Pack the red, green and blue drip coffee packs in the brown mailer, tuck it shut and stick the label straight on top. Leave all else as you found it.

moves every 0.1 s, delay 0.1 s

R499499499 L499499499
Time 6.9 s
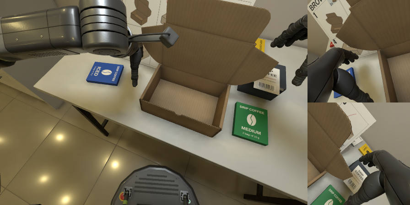C561 R575561308500600500507500600096t515488623i521606624m504606625r487607622l472604602e623506223 L486584326500600500493500400096t515512623i521394624m504394625r487393622l472396602e405548301 E504550

L492499498
L481498498
L466498497500499500500
L454498496500498500500
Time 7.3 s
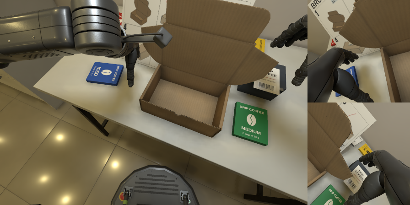C561 R575561308500600500507500600096t515488623i521606624m504606625r487607622l472604602e623506223 L479583325500600500493500400096t515512623i521394624m504394625r487393622l472396602e399548298 E504550

L446498495500498500500
L443497495500498500500
L442497495e453499451
L442497495500498500500e455498446
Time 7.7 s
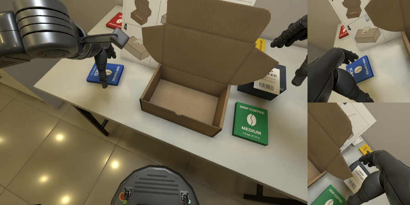C561 R575561308500600500507500600096t515488623i521606624m504606625r487607622l472604602e623506223 L458583324500600500496500400096t515512623i521394624m504394625r487393622l472396602e381549282 E504550

L442497495e462498444
L443497495500498500500e466499442
L442498495500498500500
L442497495500498500500
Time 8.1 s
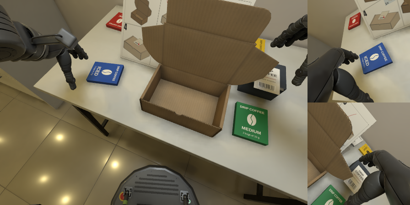C561 R575561308500600500507500600096t515488623i521606624m504606625r487607622l472604602e623506223 L439582322500600500498500400096t515512623i521394624m504394625r487393622l472396602e370549266 E504550

L443497495500498500500
L443497495500498500500
L442498496500498500500
L443498496500498500500
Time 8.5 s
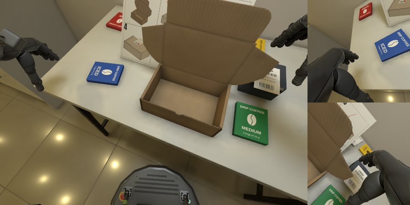C561 R575561308500600500507500600096t515488623i521606624m504606625r487607622l472604602e624506223 L413581321500600500501500400096t515512623i521394624m504394625r487393622l472396602e361548238 E504550

L444498496
L443497495500498501500
L445497495501498501500
L448498496500498500500e501501476
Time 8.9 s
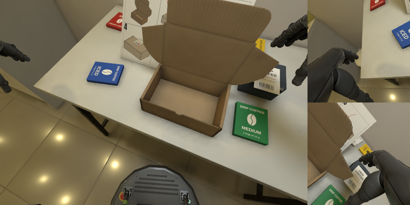C561 R575561308500600500507500600096t515488623i521606624m504606625r487607622l472604602e624506223 L391581319500600500503500400096t515512623i521394624m504394625r487393622l472396602e361546224 E504550

L457498497500498500500
L467498498
L481499499
L491499499
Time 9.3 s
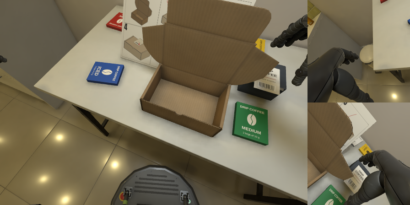C561 R575561308500600500507500600096t515488623i521606624m504606625r487607622l472604602e624506223 L377581319501600500505500400096t515512623i521394624m504394625r487393622l472396602e362547219 E504550

hold
hold
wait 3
L502499501
L502498501
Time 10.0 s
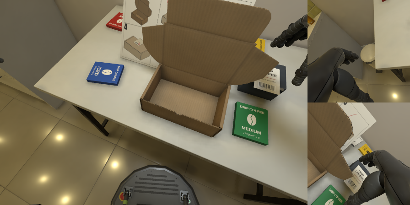C561 R575561308500600500507500600096t515488623i521606624m504606625r487607622l472604602e624506223 L377581318500600500505500400096t515512623i521394624m504394625r487393622l472396602e361547219 E504550

hold
hold
hold
B500502496
B501506486
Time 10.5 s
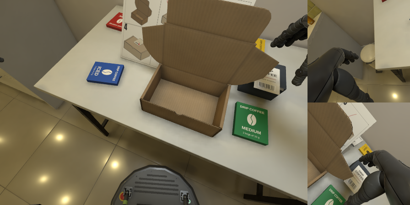C561 R575561308500600500507500600096t515488623i521606624m504606625r487607622l472604602e623506223 L377580319500600500505500400096t515512623i521394624m504394625r487393622l472396602e361547219 E504550

B501511472
B502517458
B503522446
B504526436
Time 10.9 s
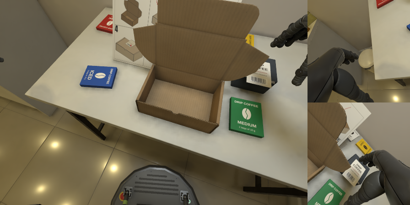C561 R575561308500600500507500600096t515488623i521606624m504606625r487607622l472604602e623506223 L377580319500600500505500400096t515512623i521394624m504394625r487393622l472396602e361547220 E504550

B504529429
B505531425
B505531423
B505531424
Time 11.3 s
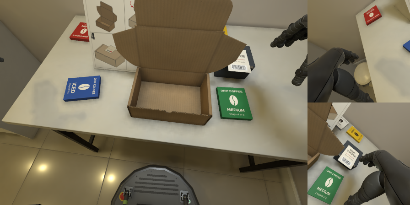C561 R575561308500600500507500600096t515488623i521606624m504606625r487607622l472604602e624506223 L377580319500600500505500400096t515512623i521394624m504394625r487393622l472396602e362547220 E504550

B505529427
B504526435
B503522445
B502518456
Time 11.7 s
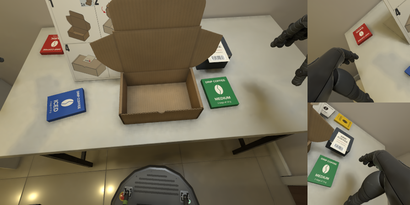C561 R575561308500600500507500600096t515488623i521606624m504606625r487607622l472604602e624506223 L377580319500600500505500400096t515512623i521394624m504394625r487393622l472396602e362547219 E504550

B502512470
B501506484
hold
hold
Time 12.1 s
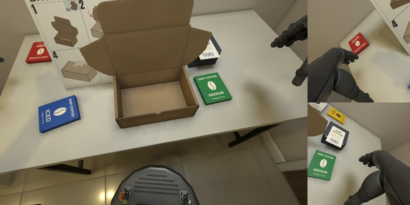C561 R575561308500600500507500600096t515488623i521606624m504606625r487607622l472604602e624506223 L377580319500600500505500400096t515512623i521394624m504394625r487393622l472396602e362547219 E504550

hold
hold
hold
hold
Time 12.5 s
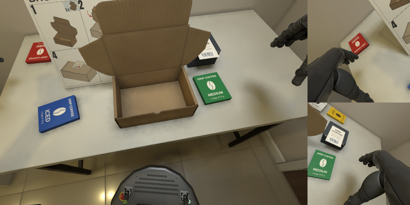C561 R575561308500600500507500600096t515488623i521606624m504606625r487607622l472604602e624506223 L377580319500600500505500400096t515512623i521394624m504394625r487393622l472396602e361547219 E504550

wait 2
Lt500501499i500498499
Lt500508497i500491496m500495498r500498499
Lt499515492i500484491m500490494r500492495l499495497
Lt501520487i500478485m500481487r500483489l499489492
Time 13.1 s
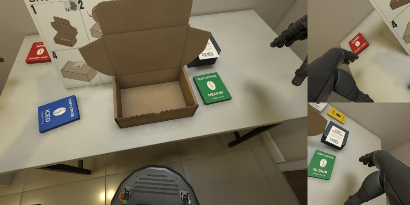C561 R575561308500600500507500600096t515488623i521606624m504606625r487607622l472604602e624506223 L377580319500600500505500400096t515516622i521392623m504391624r487392621l472396602e361547219 E504550

Lt502517486m500481486r500481487l498482484
Lt499510491i500489489r500487491l499486487
Lt499504495i500495494m500493494r500493494
Lr500496496l499496495
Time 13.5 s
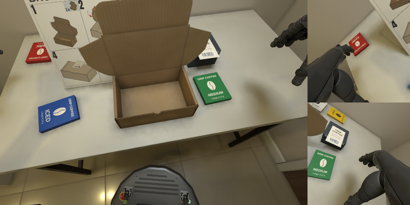C561 R575561308500600500507500600096t515488623i521606624m504606625r487607622l472604602e624506223 L377580319500600500505500400096t515535608i521372609m504371610r487373608l470378587e361547219 E504550

hold
L500500502r500498498l499498497
L499503509500500499500
L496508522501499498500
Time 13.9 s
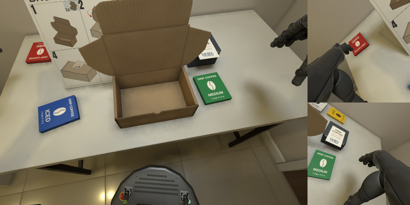C561 R575561308500600500507500600096t515488623i521606624m504606625r487607622l472604602e624506223 L377580319500600500505500400096t515536606i521370607m504369608r487370605l470377586e361547220 E504550

L494515537501499498500
L493522550501498498500
L493528558501498498500
L493533560502498499500
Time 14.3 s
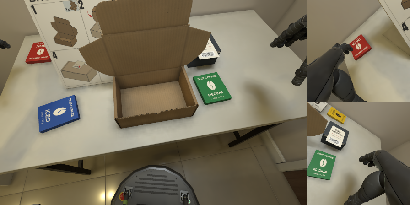C561 R575561308500600500507500600096t515488623i521606624m504606625r487607622l472604602e624506223 L375587334504600501506501400096t515536606i521370607m504369608r487369605l470377586e361548236 E504550

L494535558502498501500
L496533551502498503500e510505547
L498528543502498504500
L499519531502499504500
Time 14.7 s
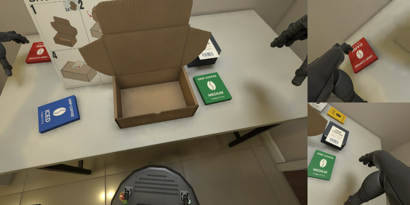C561 R575561308500600500507500600096t515488623i521606624m504606625r487607622l472604602e624506223 L373599353504600502508501400096t515536606i521370607m504369608r487369605l470377586e364551250 E504550

L500512518501499503500
hold
L500499501
hold
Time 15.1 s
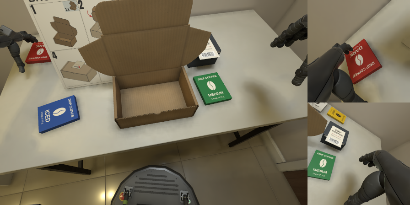C561 R575561308500600500507500600096t515488623i521606624m504606625r487607622l472604602e624506223 L372605362500600503510503401096t515536606i521370607m504369608r487369604l470377586e367552259 E504550

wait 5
L500498499
hold
hold
L499494506m500501500l500498497
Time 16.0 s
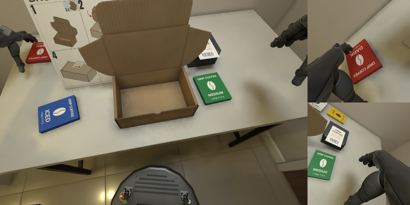C561 R575561308500600500507500600096t515488623i521606624m504606625r487607622l472604602e624506223 L372605362500600503510503401096t515536606i521370607m504369608r487369604l470377586e367552259 E504550

L497489514
L496483523
L494480528l499498497
L495479530501499500500
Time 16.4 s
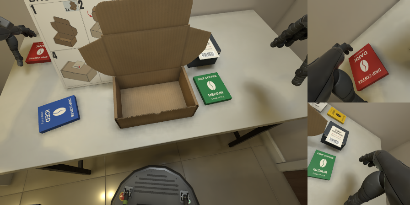C561 R575561308500600500507500600096t515488623i521606624m504606625r487607622l472604602e624506223 L370600370500600503510503401096t515536606i521370607m504370608r487369605l470378587e370551266 E504550

L498481529
L501485523502499501500
L502489517
L501493508501499501500
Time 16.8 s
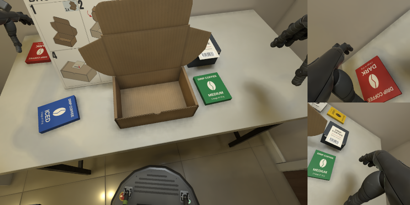C561 R575561308500600500507500600096t515488623i521606624m504606625r487607622l472604602e624506222 L370595379500600504511504401096t515536606i521370607m504370608r487369604l470378587e376550275 E504550

hold
hold
hold
L501509499
L501520498
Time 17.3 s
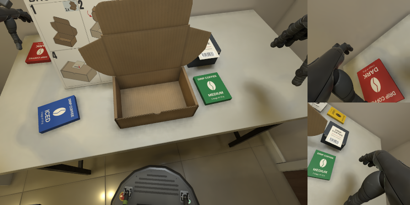C561 R575561308500600500507500600096t515488623i521606624m504606625r487607622l472604602e624506222 L370594380499600505512505401096t515536606i521370607m504370608r487369604l470378587e377551276 E504550

L501529498
L501531498e500508500
L501531498
L501529498
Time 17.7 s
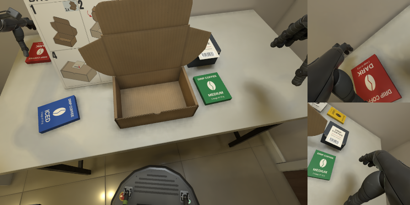C561 R575561308500600500507500600096t515488623i521606624m504606625r487607622l472604602e624506223 L370604380499600504511504401096t515536606i521370607m504370608r487369604l470378587e376554276 E504550

L501523499
L501517499
L500508499
L500502499
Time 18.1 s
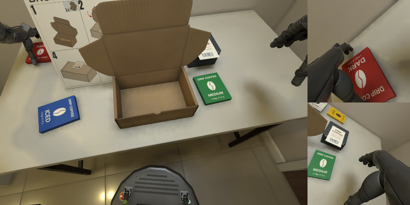C561 R575561308500600500507500600096t515488623i521606624m504606625r487607622l472604602e624506223 L370614380499600504511504401096t515536606i521370607m504370608r487369604l470378587e377557276 E504550

Lt500499501
Lt500500501i500503502m500502502r500503502l501504504
Lt500499500i500508507m500508507r500508507l502509509
Lt500500499i500511510m500511510r500512510l501512511
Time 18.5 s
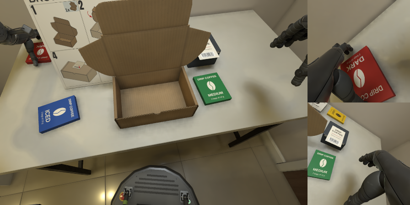C561 R575561308500600500507500600096t515488623i521606624m504606625r487607622l472604602e624506223 L370615380499600504512504401096t515536607i521372608m504371609r487371606l471381590e377557277 E504550

Lt500499500i500511509m500511509r500511509l500512510
Lt500499501i500513509m500512509r500512508l500511507
Li500514508m500513508r500512508l500507505
Li500513507m500515507r500512506l500503502
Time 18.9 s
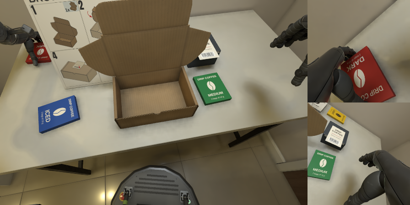C561 R575561308500600500507500600096t515488623i521606624m504606625r487607622l472604602e623506223 L370615380499600505512505401096t515537606i521384618m504380618r487383616l472395602e377557277 E504550

Li500503501m500513504l500498499
Lt500494505i500503501m501504500r500502501l500498499
Lr500501500
Lt500493506i500503501
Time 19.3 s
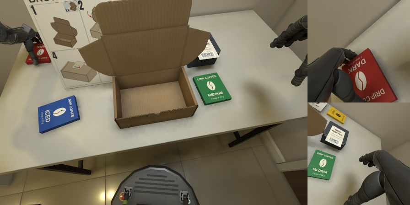C561 R575561308500600500507500600096t515488623i521606624m504606625r487607622l472604602e623506223 L370614381499600506512506401096t515537606i521391622m504386622r487393621l472397603e377557276 E504550

Lt500494504
Lt499496503m500503501r500501500l500501500
Lt499496502m500504501
hold
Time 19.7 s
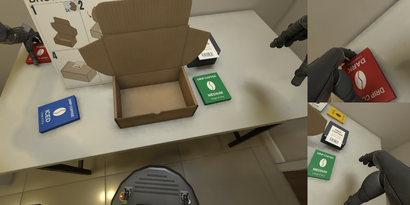C561 R575561308500600500507500600096t515488623i521606624m504606625r487607622l472604602e623506223 L370614381499600505512505401096t515535608i521390622m504385621r487392621l472397603e377557277 E504550

hold
L500501499
L500498499
hold
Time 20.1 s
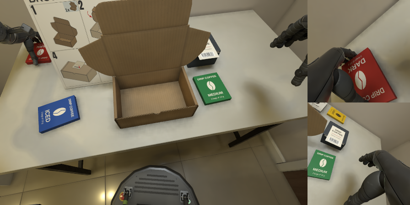C561 R575561308500600500507500600096t515488623i521606624m504606625r487607622l472604602e623506223 L370614380499600505512505401096t515535608i521390622m504386621r487392621l472397602e377557277 E504550

hold
Lt500497502m499500500r501502501
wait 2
L501499499t499499501i500501500r500501500
L501498498t499500500i499500500m501500500r499500500
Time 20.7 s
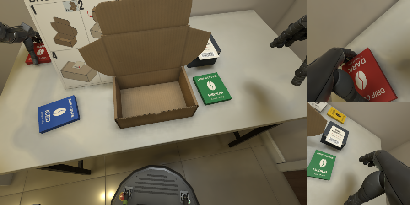C561 R575561308500600500507500600096t515488623i521606624m504606625r487607622l472604602e624506223 L370614380499600504511504401096t515534608i521390622m503387622r488392621l472397602e377557277 E504550

L501498497t500499500i500499499m501499499r500499499l500499499
L500498495499500500500t502500500i500498499m501498499r500498499l500498499
L501499493t501499500i500497498m500497498r500497498l500497498
L501501493i500496498m500497498r500496498l500496498
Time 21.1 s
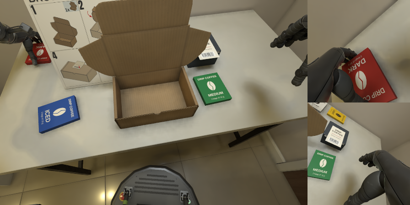C561 R575561308500600500507500600096t515488623i521606624m504606625r487607622l472604602e624506223 L370613379499600503512503401096t516535608i521388621m504385620r488390620l472395601e376557275 E504550

L501501495m500497498r500497498
Ll500498499
Lt500500501
Lt500502499i500504502m500503502r500502501l500503502
Li500510505m500508505r500507504l500504503
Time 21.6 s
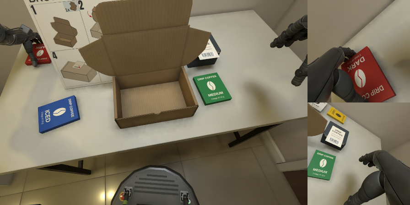C561 R575561308500600500507500600096t515488623i521606624m504606625r487607622l472604602e624506223 L370614378499600503511503401096t515535608i521385619m504383619r487388618l472392600e376557275 E504550

Li500509505m500512507r500510504l500505503
Li500500499m500513505r500503502
Lt500498502i500502501m500502500r500501500l500501500
Lt499492506i500506502m500504500
